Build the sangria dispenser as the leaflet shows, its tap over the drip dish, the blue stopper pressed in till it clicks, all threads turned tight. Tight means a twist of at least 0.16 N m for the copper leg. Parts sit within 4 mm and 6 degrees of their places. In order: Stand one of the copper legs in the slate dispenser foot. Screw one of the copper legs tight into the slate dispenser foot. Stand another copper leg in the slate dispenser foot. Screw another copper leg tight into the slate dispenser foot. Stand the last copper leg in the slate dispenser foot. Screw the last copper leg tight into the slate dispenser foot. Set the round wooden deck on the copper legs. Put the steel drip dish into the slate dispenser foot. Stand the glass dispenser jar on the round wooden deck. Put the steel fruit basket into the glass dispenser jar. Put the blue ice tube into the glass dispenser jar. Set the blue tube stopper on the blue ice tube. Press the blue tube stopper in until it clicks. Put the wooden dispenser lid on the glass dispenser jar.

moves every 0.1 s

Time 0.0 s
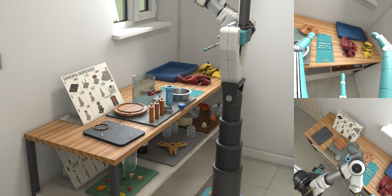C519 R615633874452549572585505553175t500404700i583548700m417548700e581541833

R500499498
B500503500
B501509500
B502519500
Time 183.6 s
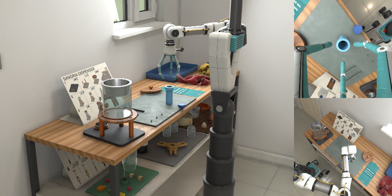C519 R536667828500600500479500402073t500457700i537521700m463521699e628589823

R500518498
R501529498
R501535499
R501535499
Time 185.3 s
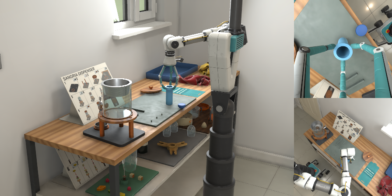C519 R536684828500600500479500402050t500469699i527516699m473516699e627594823

hold
R500493499t500519495m526484491
R500483498m526483491
R495471490
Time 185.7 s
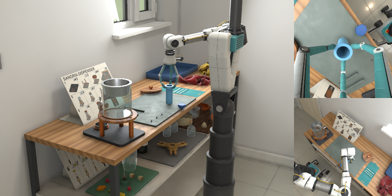C519 R536681828500600500479500402049t500470698i527516699m473517699e627593823

R486463475e489489502
R477459462e480489503
R471459453e471492503
R469460451e468493503
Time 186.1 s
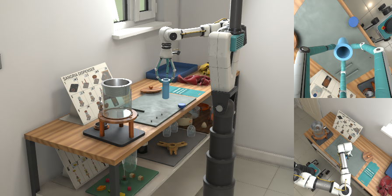C519 R529669816500600500479500402049t500470698i527516699m473516699e622590823

R469460449
R469460450
R469459449
R469459449
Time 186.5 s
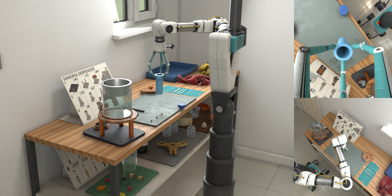C519 R518656800500600500479500402049t500470698i527516699m473516699e608588824

R469460449
R468460449
R469460449
R469460449
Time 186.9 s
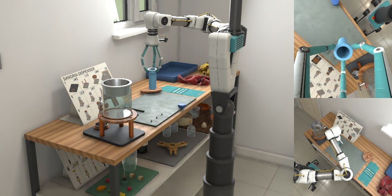C519 R509645785500600500479500402049t500470698i527516699m473516699e592583821

R469460449e452479485
R469460450e452477482
R469460449e452477479
R469460449e453477476
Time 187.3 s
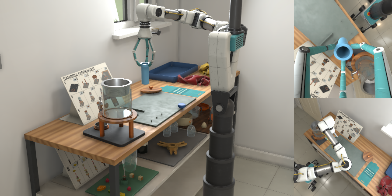C519 R497630767500600500479500402049t500470698i527516699m473516699e575576815

R469460449e455474473
R469460449e459462469
R469460449e461461466
R469462448m525482491e462464463
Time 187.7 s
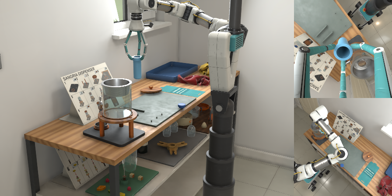C519 R487617751500600500479500402049t500470698i527516699m473516699e560564805

R468466447
R466473445
R465480443
R464488441
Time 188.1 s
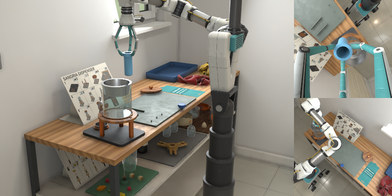C519 R475609733501600500479500402049t500469698i526516699m472516699e546557791

R464494440e462493449
R467497445m527484491
R473499455
R482499469
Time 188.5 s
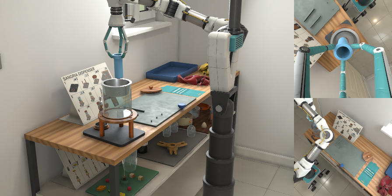C519 R465608717501600500479500402049t500470698i526516699m472516699e534555774

R491499483
hold
hold
hold
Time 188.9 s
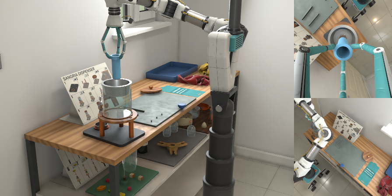C519 R463608713500600500479500402049t500470698i526516699m472516699e532555770

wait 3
R500500498
hold
hold
R500510498
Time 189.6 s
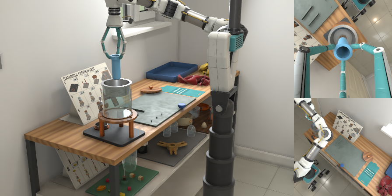C519 R463608713500600500479500402049t500470698i526516699m472516699e532555770

R500522498
R500536498
R500542498e497520507
R500539497
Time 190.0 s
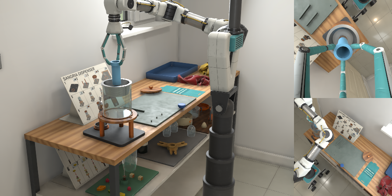C519 R462618713500600500479500402049t500470698i526516699m472516699e532560772

R500531497
R501530498
R501535499
R502542499
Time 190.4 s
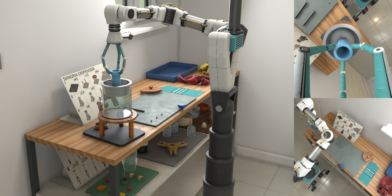C519 R462628713500600500479500402049t500470698i526516699m472516699e531565774

R501545499
R501546499e499522505
R501544499
R501535499
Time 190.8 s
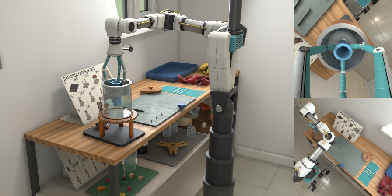C519 R463645713500600500479500402049t500470698i526516699m472516699e530573775

R502524499
R501512499
hold
hold
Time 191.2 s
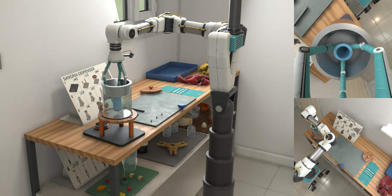C519 R463651713500600500479500402049t500470698i526516699m472516699e530576776

Rt500514497i481489495m520487494
Rt500505499i494496498m507496498
Rt500499500i501500500m499500500
Rt500499500i501501500m499501500
Rt500499500i501501500m499501500
Rt500498500i501501500m498501500
R501499498t500498500i502501500m498501500
Rm498501500
Ri503501500m498501500
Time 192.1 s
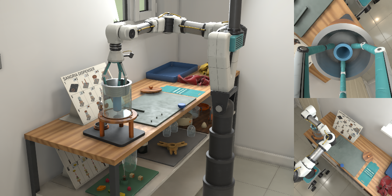C519 R463651713500600500479500402056t500465699i529517699m470518699e530576776

hold
R500497499i503501500m497501500
R500488498
R501476499
R506461504
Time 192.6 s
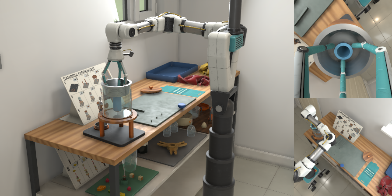C519 R463648713500600500479500402059t500465699i531518699m468519699e530575776

R514453513m500500501
R527462526t500499500m501500500e523480529
R538476539t500498501e533487542
R546491547i500500501e540495549
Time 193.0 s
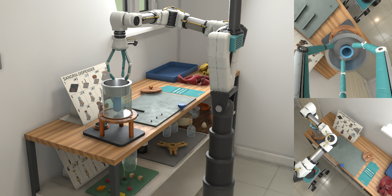C519 R470636721499600500479500402060t500464699i531518699m468519699e537569784

R548498550e544502550
R548506550e547506548
R547513548
R546520546
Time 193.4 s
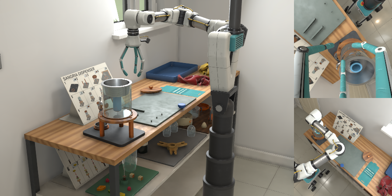C519 R485637738499600500479500402061t500463700i532518700m468519699e552570801

R545526545
R543530544
R543533543
R542533543501501499500e557518529
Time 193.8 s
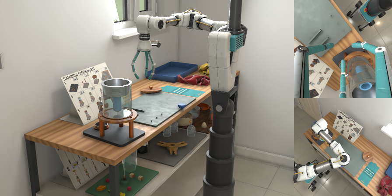C519 R500647753499600500479500402061t500463700i532518700m468519699e569576813

R543534543e558517525
R543533543
R543533543
R542533543
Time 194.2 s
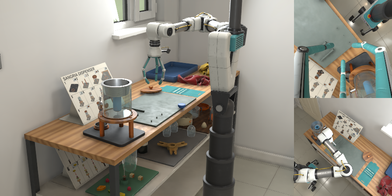C519 R514658768500600500479500402061t500463700i532518700m468519699e589582821

R542534543
R543534543
R543533543
R543533543500501500500
